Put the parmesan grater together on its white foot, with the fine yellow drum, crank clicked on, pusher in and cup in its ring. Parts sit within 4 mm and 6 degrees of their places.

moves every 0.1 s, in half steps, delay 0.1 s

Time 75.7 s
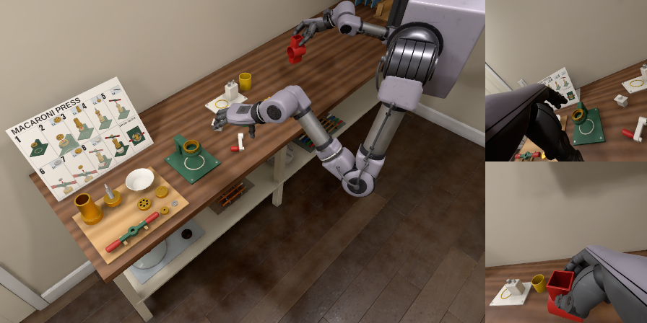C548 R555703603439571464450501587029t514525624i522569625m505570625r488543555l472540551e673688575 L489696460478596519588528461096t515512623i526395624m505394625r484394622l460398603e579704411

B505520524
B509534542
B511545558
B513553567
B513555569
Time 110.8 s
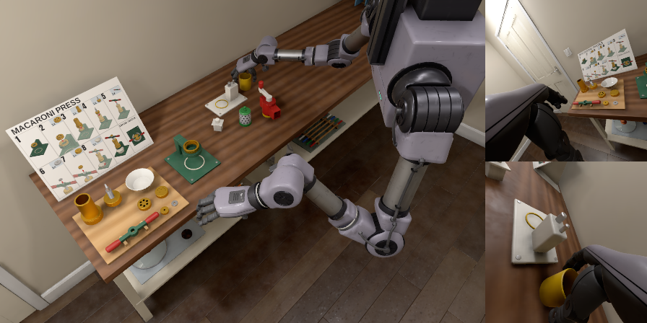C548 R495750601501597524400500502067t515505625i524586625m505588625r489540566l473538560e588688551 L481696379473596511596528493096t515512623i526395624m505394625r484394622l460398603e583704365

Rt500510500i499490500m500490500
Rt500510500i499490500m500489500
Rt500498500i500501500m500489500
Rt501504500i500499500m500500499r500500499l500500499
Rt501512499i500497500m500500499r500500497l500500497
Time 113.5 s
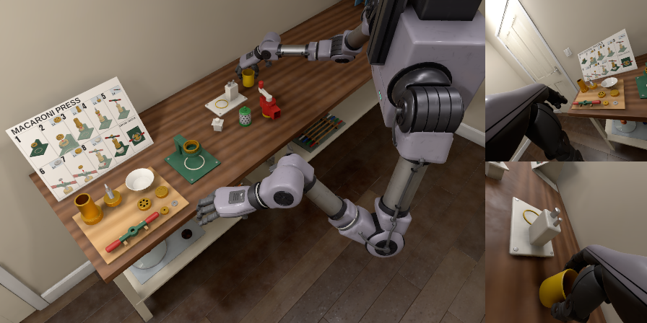C548 R499748605501597523400500502050t515512624i523577625m505577625r488543556l472540551e592685555 L481696379473596511596528493096t515512623i526395624m505394625r484394622l460398603e583704365

R500510500
R497508499
hold
R500502500
R502504499
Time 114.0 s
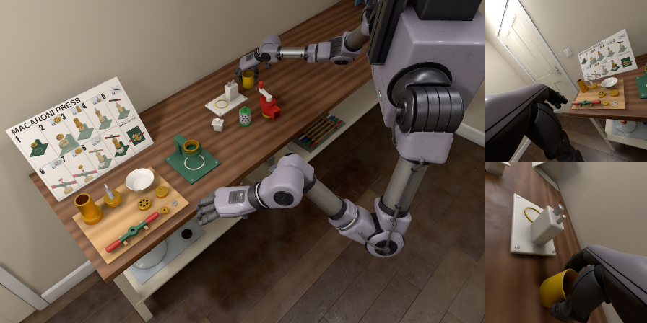C548 R499750605500597525400500502050t515512624i523577625m505577625r488543556l472540551e591686554 L481696379473596511596528493096t515512623i526395624m505394625r484394622l460398603e583704365

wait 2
Rt500508499i500496499m500496499
Rt501500500i500499500m500499500
Rt500499500i500501500m500501500
hold
Rt500499500i500501500m500501500
Ri500501500m500501500
Rt500496500i501505500m500505500
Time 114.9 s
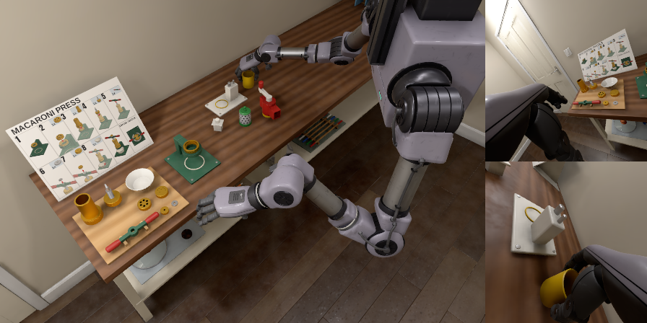C548 R499751605500597525400500502054t515510624i523578625m505579625r488543556l472540551e591686554 L481696379473596511596528493096t515512623i526395624m505394625r484394622l460398603e583704365

Rt500493500i501509500m500509500r500498505l500499504
Rt500491500i501511500m500511500r500499505l501497505
Rt500492500i501510500m500510500r500499505l501498506
Rt500496500r500499505l500499504
Rt500499500r500499505l500500503
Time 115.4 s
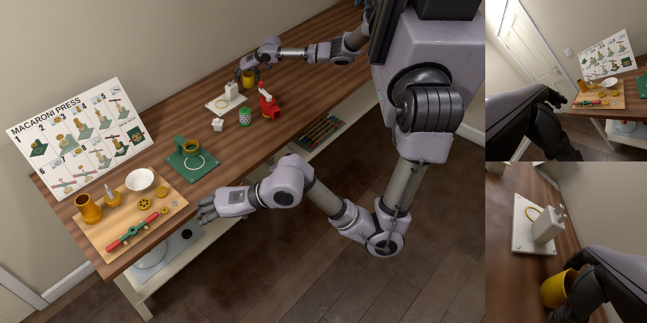C548 R499751605500597525400500502077t515500624i525592625m505592626r489541562l473538557e591686554 L481696379473596511596528493096t515512623i526395624m505394625r484394622l460398603e583704365

Rl500500502
hold
hold
R498470494
R500440487500498500500t500502500i500498500m500499500
R505416473504492499500t500505500i500495500m500495500
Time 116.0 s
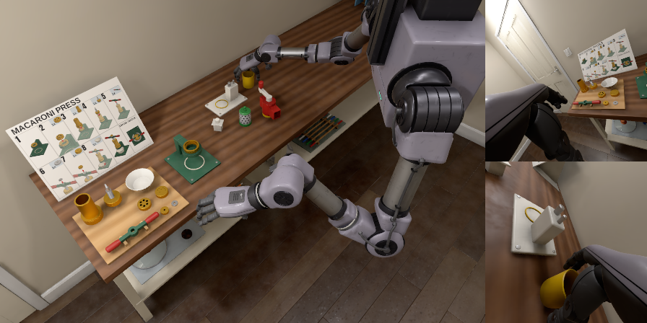C548 R499749604500597524400499502079t515499624i525593625m505594626r489540566l473538559e592686554 L481696379473596511596528493096t515512623i526395624m505394625r484394622l460398603e583704365

R512414456506486500500t500508500i499492500m500492500
R520422430510480499500t500510500i500495500m500490500
R529436412511474501500t500504500i500495500m500495500
R533450400513470502500t500504500i500495500m500496500
R538460396513468502500t500502500i500499500
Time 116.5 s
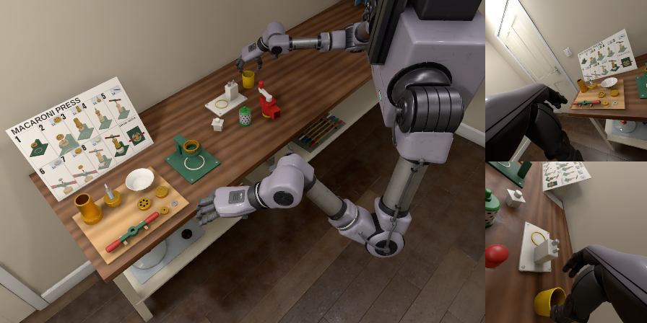C548 R502729591496595531401500489060t515509624i524585625m505583626r489540566l473538559e607678563 L481696379473596511596528493096t515512623i526395624m505394625r484394622l460398603e583704364

R543470392514470504500t500507500i500498500m500496499r500500499l500500499
R548478393515472507500t500501500m500499500r500500501l500500501
R549488392516474509500t500503500i500497500m500498500r500499500l500500501
R552496393516476509500t500499500i500499500m500501500r500500501
R555510396518480511500t500499500
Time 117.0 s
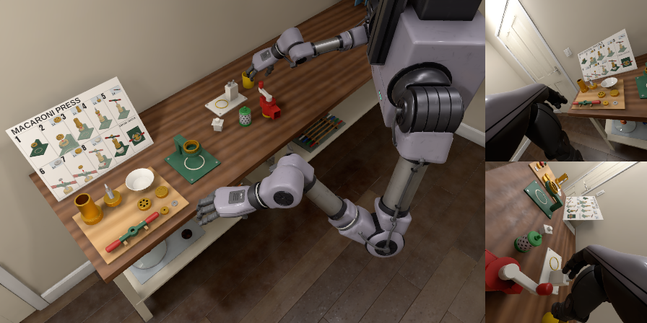C548 R512721564483589542407499464052t515513624i524581625m505580625r489540566l473538560e623674562 L481696379473596511596528493096t515512623i526395624m505394625r484394622l460398603e583704364

R558522398521484512500
R560538403523488511500
R557548415523492511500
R550562436522496509500
R536568456517498507500
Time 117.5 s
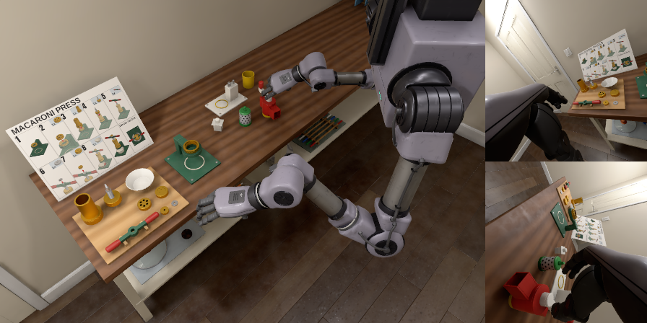C548 R526727540468577555412498452053t515513624i524581625m505581625r489540567l473538560e641694519 L481696379473596510596528493096t515512623i526395624m505394625r484394622l460398603e583704365

R517564481510500503500
R501550504505500502500
R495528510
R499512504
R500502500
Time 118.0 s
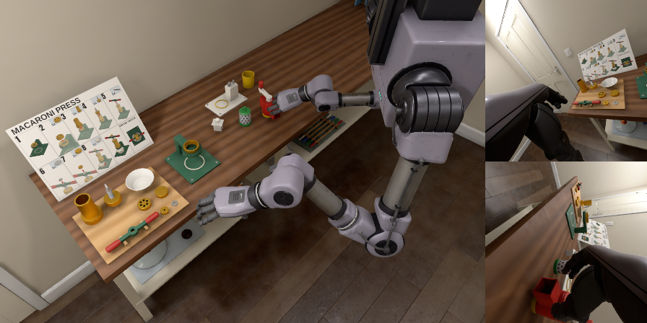C548 R530740535465571562413499451053t515513624i524581625m505581625r489540567l473538560e645695501 L481696379473596511596528493096t515512623i526395624m505394625r484394622l460398603e583704365

hold
hold
R498516505
R494532513
R489536518
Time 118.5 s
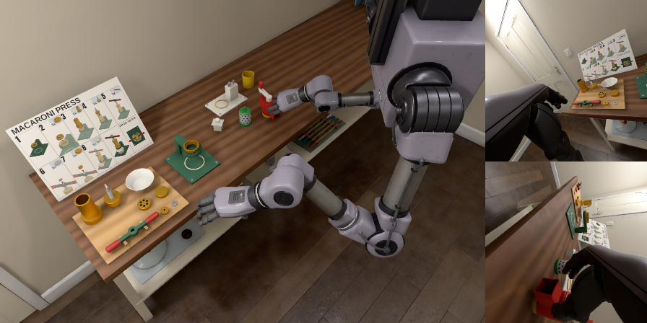C548 R530741535465571561413499451053t515513624i524581625m505581625r489540567l473538560e644695501 L481696379473596511596528493096t515512623i526395624m505394625r484394622l460398603e583704365

R486532522t500502500i500498500m500498500
R488528521t500501500i500499500m500499500
R491522518t501511499i500495500m500495499r500500498l500500499
R495512510t500501500i500499500m500499500r500500499
Rt500504500i500497500m500498500
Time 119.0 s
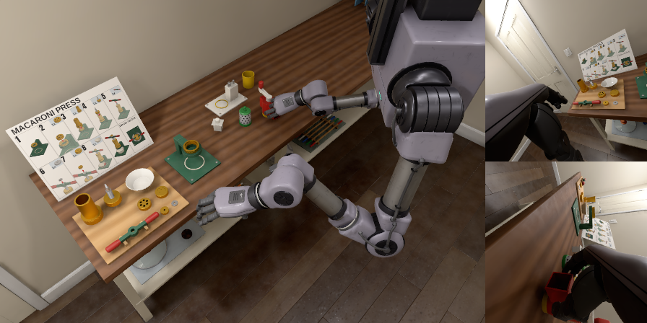C548 R527750541465571561413499451048t515516624i523579625m505579625r489540566l473538560e641697508 L481696379473596511596528493096t515512623i526395624m505394625r484394622l460398603e583704365

R500500500t500497500i500499500r500500501
Rt500501500i500498500
Rt500504500i500496500m500496500
Rt500508500i499492500m500493500
Rt500510500i499490500m500490500
Rt500511500i499490500m500489500
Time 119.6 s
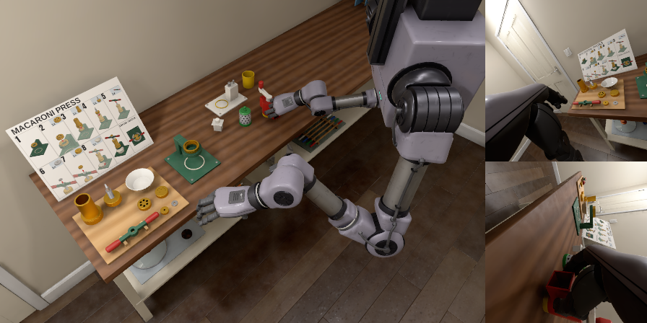C548 R527750541465571561413499451036t515521624i523572625m505574625r489540566l473538559e640697508 L481696379473596511596528493096t515512623i526395624m505394625r484394622l460398603e583704365

Rt500507498i500495499m500498499
Rt503527491i499488496m500491496r500500497l500500498
Rt505543480i498480492m500483491
Rt506546478i498476491m500479491r500500497l500500497
Rt506545478i498473490m500477490r500500497
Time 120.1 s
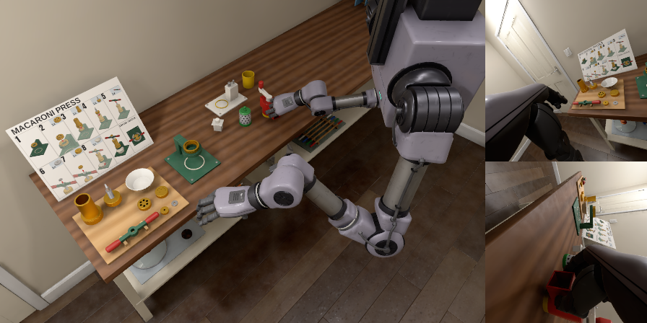C548 R527750541465571561413499451030t515525624i523570626m505570625r489540564l473538558e640697508 L481696379473596511596528493096t515512623i526395624m505394625r484394622l460398603e583704365

Rr500500497l500500498
Rr500500497l500500498
Rr500501497l500500498
R500496500
R498472501r500501497l500501498
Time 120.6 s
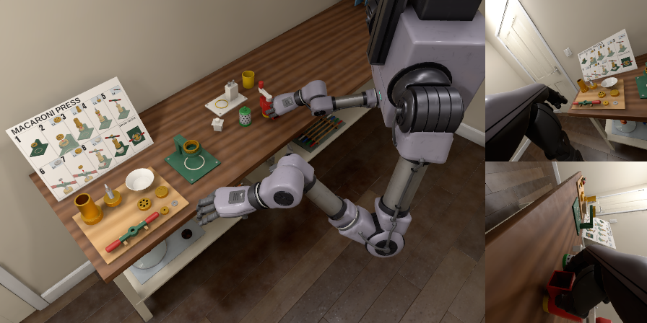C548 R527750541465571561413499451029t515526624i522570626m505570625r488541559l473538554e640697508 L481696379473596511596528493096t515512623i526395624m505394625r484394622l460398603e583704365

R496446501497502499500
R484442510488510496500
R472452516480518490500t507545477r500501499l500501499
R462462519475524490500
R462470519473526490500
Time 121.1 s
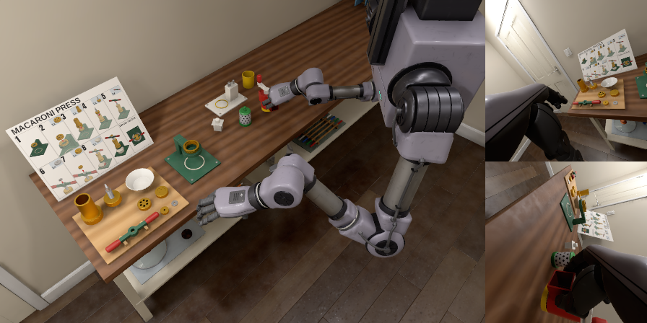C548 R524739543473578556409499459029t515526624i523570626m505570625r488542556l472539552e638697513 L481696379473596511596528493096t515512623i526395624m505394625r484394622l460398603e583704364

R465474522471526491500
R466474524471524491500
R466476524472524493500
R464476525472524493500
R464474525471526495500
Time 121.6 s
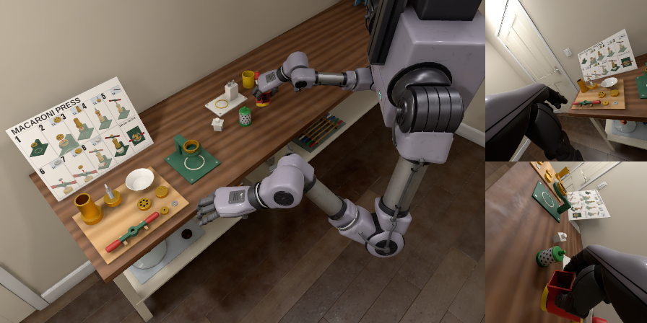C548 R516734548491592538402498481029t515526624i523570626m505570625r488542556l472539551e624699527 L481696379473596511596528493096t515512623i526395624m505394625r484394622l460398603e583704365

R465472527472526497500
R467474526472524497500
R467472528472524499500
R466470529471526502500
R467472528471526502500
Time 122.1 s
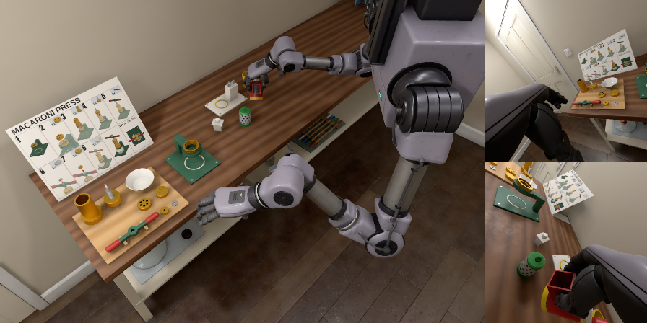C548 R507727554499599514400498503029t515526624i523570626m505570625r488542556l472539551e613694543 L481696379473596511596528493096t515512623i526395624m505394625r484394622l460398603e583704364

R468472530472524503500
R470472529472524505500
R471472531470524506500
R468470530471526508500
R469468532472526510500
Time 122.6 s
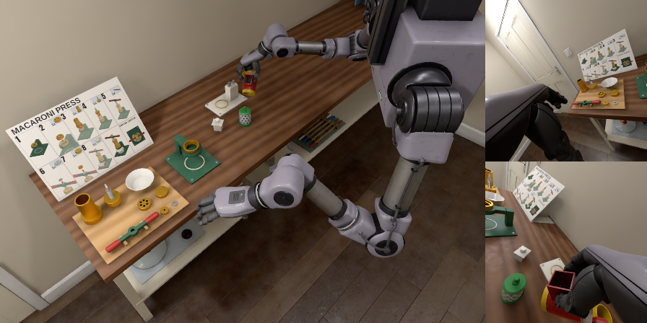C548 R499720561495599487403499526029t515526624i523570626m505570625r488542556l472539551e607684556 L481696379473596511596528493096t515512623i526395624m505394625r484394622l460398603e583704364

R471470531472526510500
R472470531474524511500
R471468531475524513500
R473468533475524513500
R473468533475524515500
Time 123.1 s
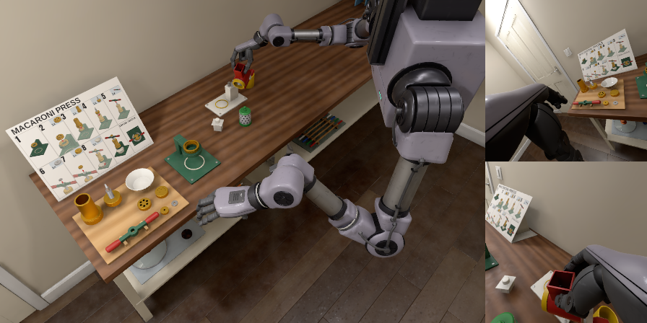C548 R491712568480592466412498547029t515526624i523570626m505570625r488542556l472539551e604675565 L481696379473596511596528493096t515512623i526395624m505394625r484394622l460398603e583704364

R473468533474526517500
R474470530476524517500
R475470532476524517500
R475470532477524519500
R479490526482522517500
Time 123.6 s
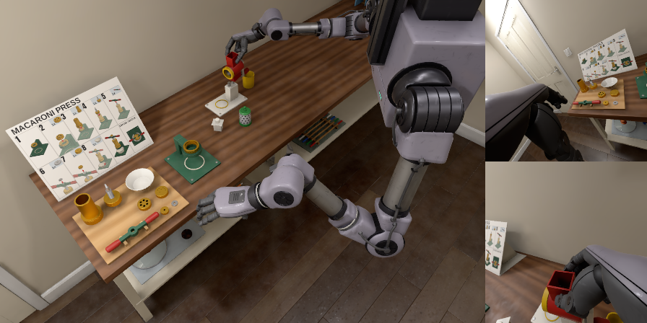C548 R483704576459578453424499565029t515526624i523570626m505570625r488542556l472539551e604670569 L481696379473596511596528493096t515512623i526395624m505394625r484394622l460398603e583704364

R486510520486518513500
R491532510492510507500
R497538503
R498528501t508545478m500476489r500501500l500501499
R501512502
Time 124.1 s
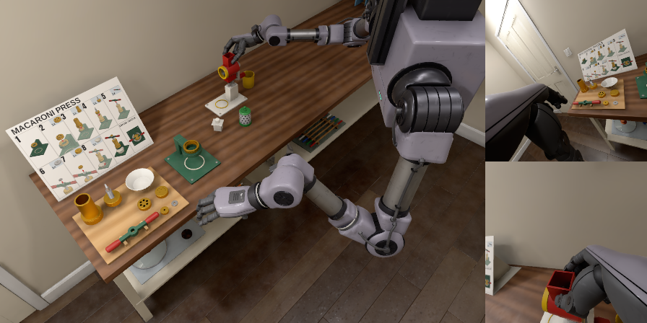C548 R480708579448570452431499573029t515526624i523570626m505570625r488542556l472539551e603675565 L481696379473596511596528493096t515512623i526395624m505394625r484394622l460398603e583704365

hold
hold
hold
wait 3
R502502499501498497500
R502506499503496497500
